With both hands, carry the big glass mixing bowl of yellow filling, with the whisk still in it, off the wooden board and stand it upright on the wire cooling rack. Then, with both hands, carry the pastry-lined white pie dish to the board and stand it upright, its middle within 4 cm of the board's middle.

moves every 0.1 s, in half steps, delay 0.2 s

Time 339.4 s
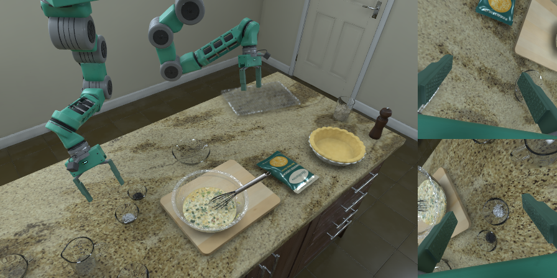C541 R422704414546582466413534464104e390674528 L553685552512589457431476432104e462672572

hold
B499497503
B497489509
B495477518
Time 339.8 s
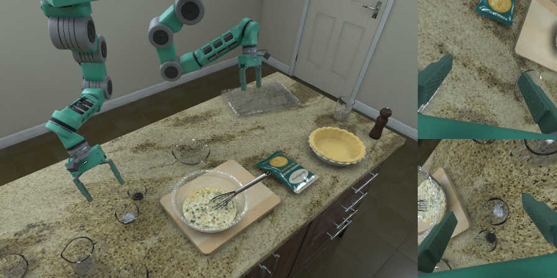C541 R422704414546582466413534464104e390674528 L553685552512589457431476432104e462672572

B492465527
B490454536
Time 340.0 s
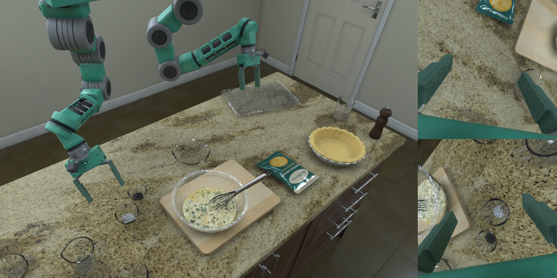C541 R422704413547582467414534463104e389674527 L551685553513589457432476431104e460672571

B488446542
B487439548
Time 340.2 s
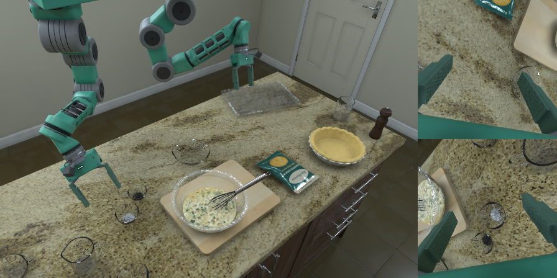C541 R420704409548582469415534459104e383674522 L543685554515589457435476428104e453672569

B486435551
B486433553
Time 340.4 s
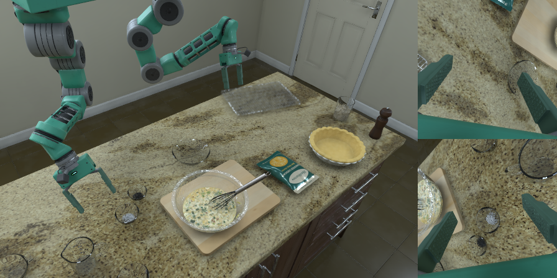C541 R417704403550582472418534454104e374674514 L530685555517589458440476424104e441672565

B486434553
B487437550
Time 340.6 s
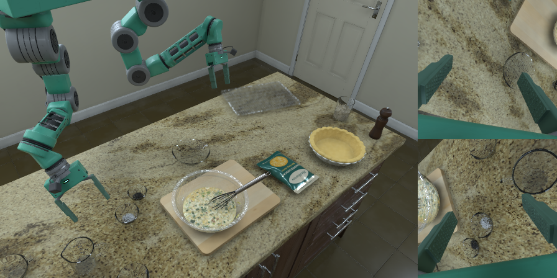C541 R415704395552582476422534448104e363674503 L516685556521589460446476419104e426672559

B488441546
B489448541
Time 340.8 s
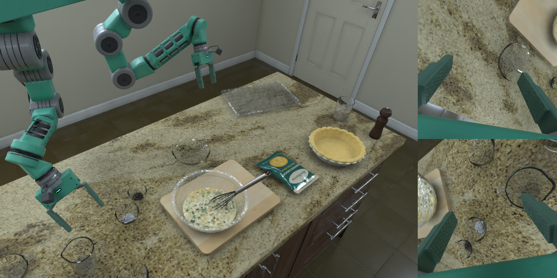C541 R413704388554582480426534442104e353674491 L501685556524589461452476415104e411672552

B490456535
B492466527
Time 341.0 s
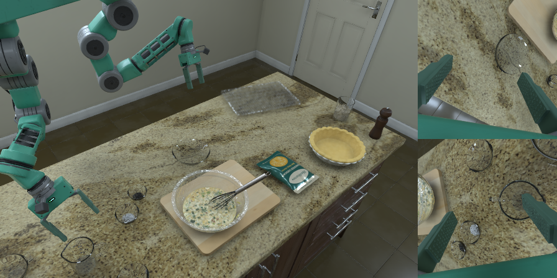C541 R412704381555582483430534437104e345674480 L489685554526589463458476413104e399672544

B495478518
B498490509
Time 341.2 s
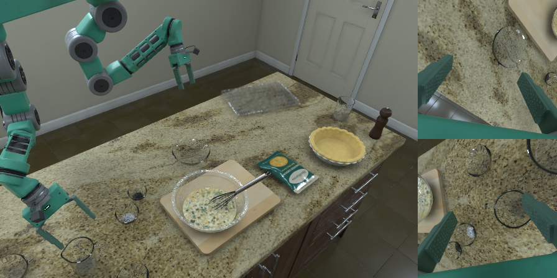C541 R411704376556582486433534434104e339674470 L479685553528589464462476411104e389672538

hold
hold
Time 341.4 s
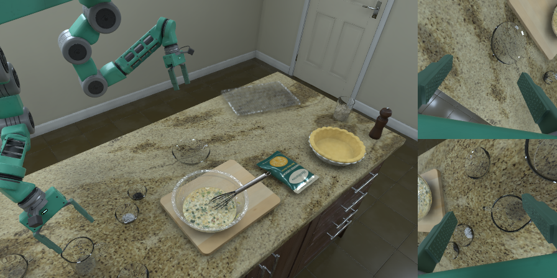C541 R411704373556582488435534432104e336674465 L475685552529589465464476410104e384672534

hold
hold
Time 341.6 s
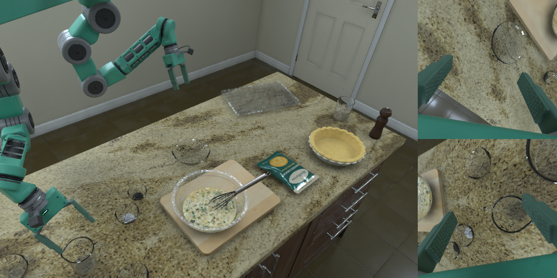C541 R411704373556582488435534432104e336674464 L475685552529589465464476410104e384672533

hold
hold
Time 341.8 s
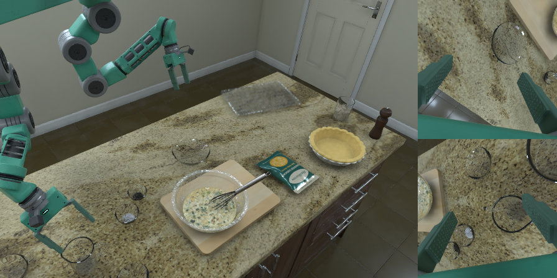C541 R411704374556582488435534432104e336674465 L476685552529589465464476410104e384672534

R508502499499500502462 L508506496502500501462
R518506497499498502500 L516514493505500504500
R531508497497496503500 L526524487507500503500
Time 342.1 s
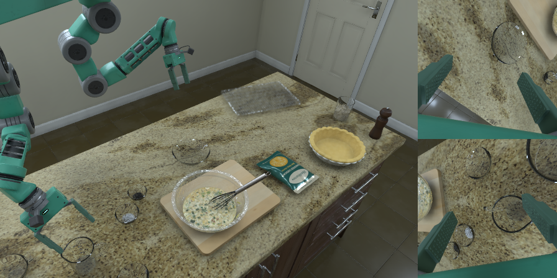C541 R411704374556582488435534432104e336674465 L476685552528589465464476410104e384672534

R537510496498496506500 L534528484509502505500
R541510497497496507500 L538530479510502503500
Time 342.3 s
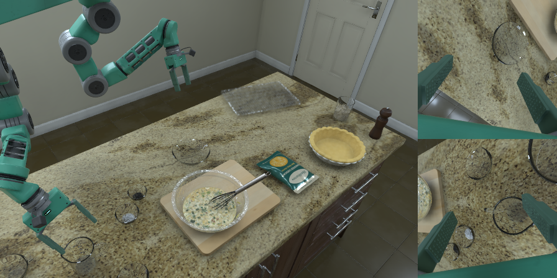C541 R413705373556582487435534432104e336675463 L477686552527590466465477409103e385672535

R545512498495496506500 L542528477510500503500
R547510499496494505500 L541528474512500502500
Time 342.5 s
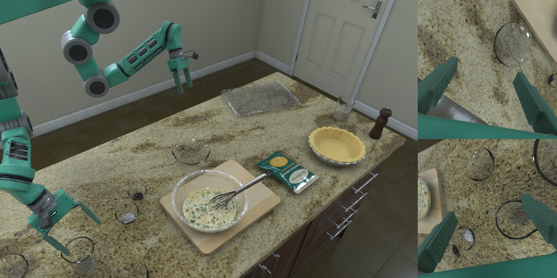C541 R417706373554583488435531430099e336676461 L481690550525592469464480409083e386674537

R546510501496494505500 L542528470510500500500
R547508502495494503500 L545526464511500499500
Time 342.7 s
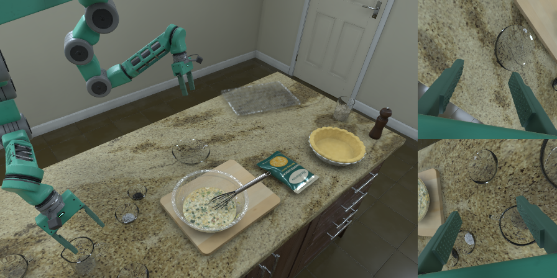C541 R420707373553584487436529429086e336676457 L484691548525593472464482408070e388675539

R549510504493494505500 L544524461510500498500
R550508505495496503500 L544522459508500496500
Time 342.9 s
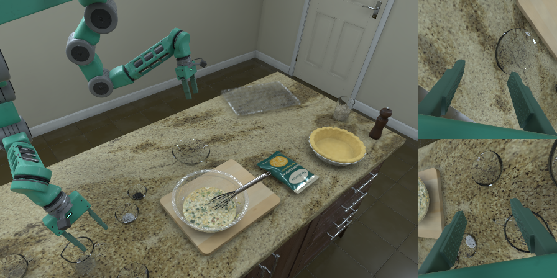C541 R426708373551585487437527427066e337677454 L489695544524594476464486408066e390676541

R552508506495494503500 L545522454507500495500
R552506509495494503500 L544522449507500495500
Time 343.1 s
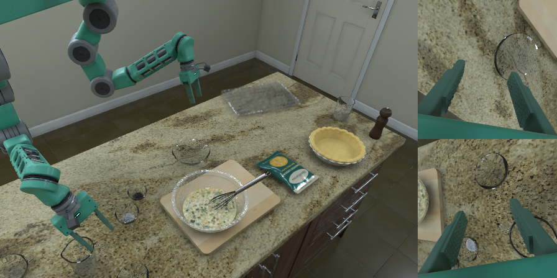C541 R429709373551585486438525426066e338678452 L492697542524595479464488407066e392677542

R552508512493494502500 L544522446508502494500
R557506513493496502500 L542522442506502492500
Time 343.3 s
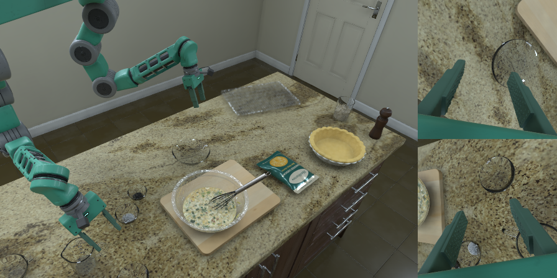C541 R434709374550586486439523424066e339679449 L496699537526595481464491407066e394678543

R557506515493494502500 L542520436505502491500
R559506517493494502500 L540518432502500491500
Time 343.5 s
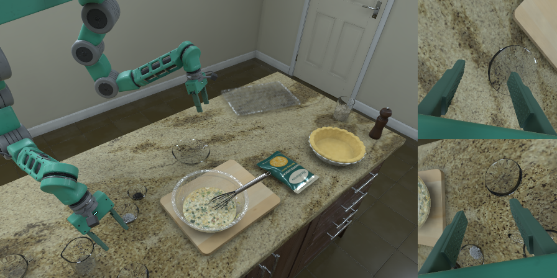C541 R440710375549586485440520422066e341679446 L501702531528595484464495407066e397679544

R557504518492494501500 L541518428502500488500
R556506523492494501500 L536518424500502490500
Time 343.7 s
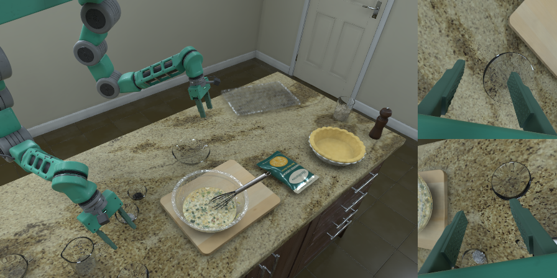C541 R446711376548586484441518421066e343679444 L505704525530594485463497407066e399680544

R558506524493494499500 L533518418499502489500
R559506525493494499500 L529516413499502489500
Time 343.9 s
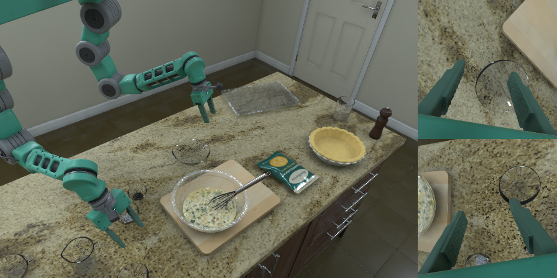C541 R452712378548586482443515419066e345680442 L509705518533593486463499407066e401680544

R561504529493494499500 L526516408497502487500
R560504534493492499500 L523516405497504487500
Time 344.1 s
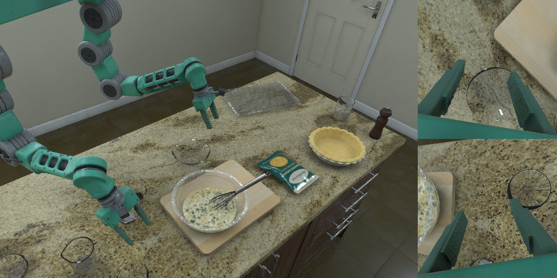C541 R457712380549585481445513418066e347680440 L512707510536592486462500407066e403681544

R559502535493492499500 L520514403494504488500
R558504537493492499500 L514514398494504488500
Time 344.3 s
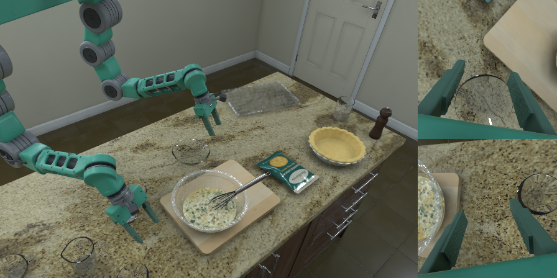C541 R463713383549585480446511416066e349680439 L515708501540591485462501408066e405681543

R561502539493494497500 L509512394492504488500
R563500543493492497500 L503512389492506488500
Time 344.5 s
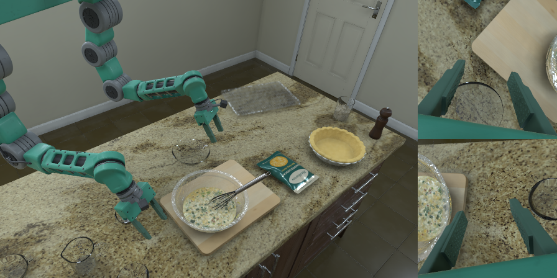C541 R467713386549584479448510415066e352680437 L516710494542589484461502408066e407682542

R559500545493492497500 L497510389489506488500
R553500546493492497500 L492510396488506490500
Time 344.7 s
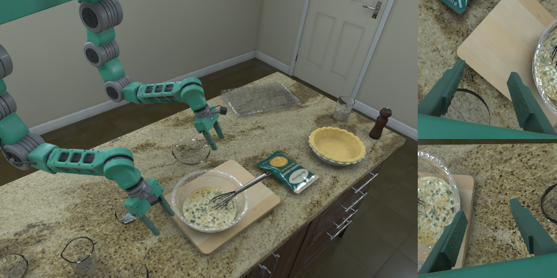C541 R473713389550584478450508414066e355680437 L517711484545587482460501408066e409682540

R546500542494494498500 L490508407489504491500
R536500535495496496500 L490506427492504494500
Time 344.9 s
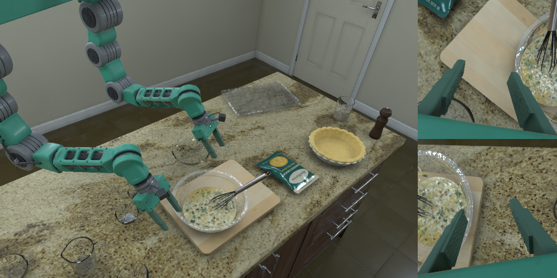C541 R480713395552582477453505412066e358680436 L517712471549584477458500409066e410682539

R527498524497496497500 L492502447494504495500
R513500513 L496500471
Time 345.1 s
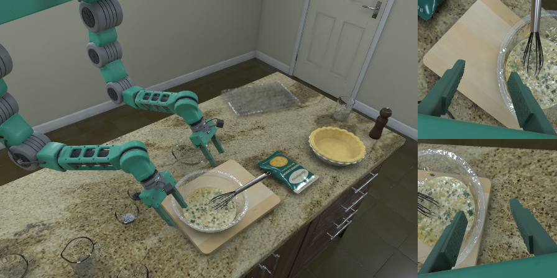C541 R483713398553582477454504411066e360680436 L516713464550583474457498410066e411682537

hold
hold
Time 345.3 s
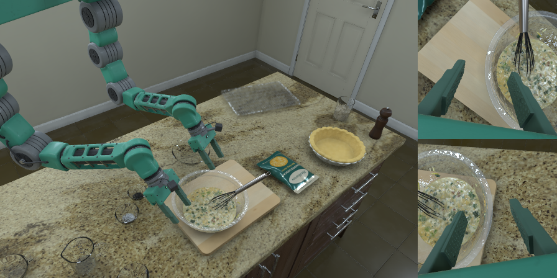C541 R486713401554581476455503411066e361680436 L515713458551581472456497410066e412682536

hold
L499502502
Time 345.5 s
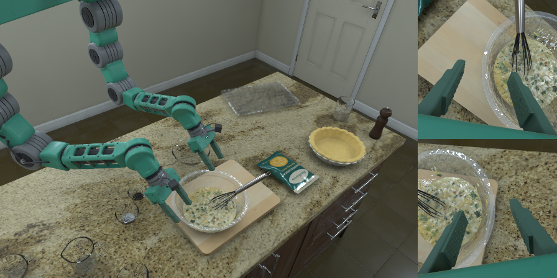C541 R487713401554581476456503410066e362680436 L515713457552581471455497411066e412682536

hold
R507508495 L505510497
R517524488 L517524488
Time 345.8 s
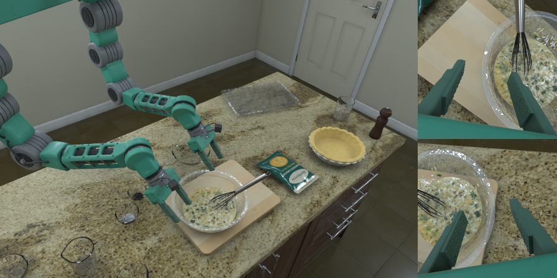C541 R487713401554581476456504410066e362680436 L515713457551581471455497411066e412682536

R530542483 L528542481
R536554481 L536554478
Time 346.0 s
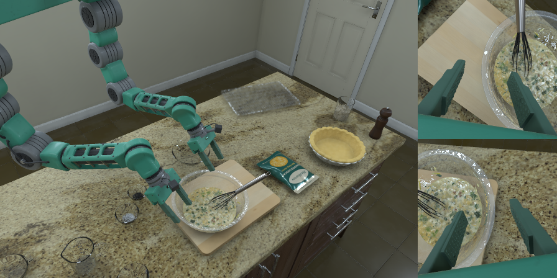C541 R487714400554581477456504410066e362680436 L515714457551581471455497411066e412682536

R538556482 L536556478
R534550484 L534550481
